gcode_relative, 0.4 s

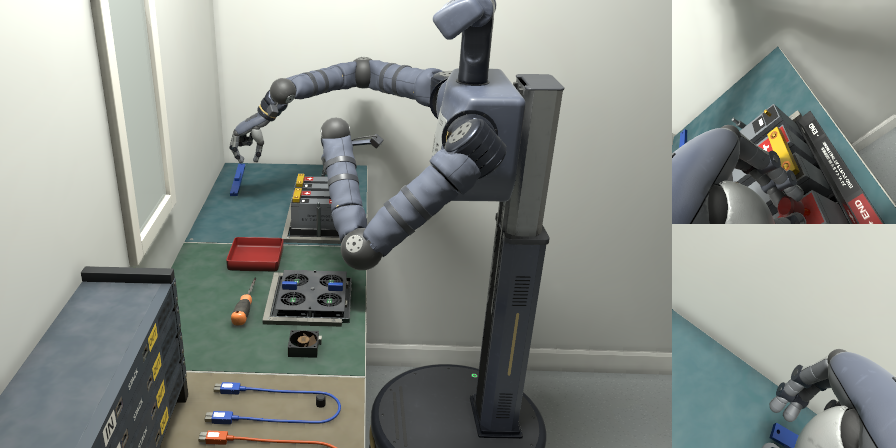R 639 -231 151, 0 0 -100, 100 0 0, 26, tips 15 27 124, 24 67 126, 7 67 125, -10 40 66, -21 39 59. L 363 -51 135, 1 -1 -100, 2 100 -1, 9, tips 15 -32 125, 23 -54 125, 6 -58 125, -10 -43 56, -22 -42 51. Base. Camera 339 1644 874, 2 -89 -45, -100 -3 0

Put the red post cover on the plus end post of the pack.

T1 G91 G1 X0.0 Y0.0 Z0.0 A0.0 B0.0 C0.0 S26.2
T2 G91 G1 X-1.2 Y-0.7 Z-3.7 A-1.9 B-0.6 C0.0 S0.0
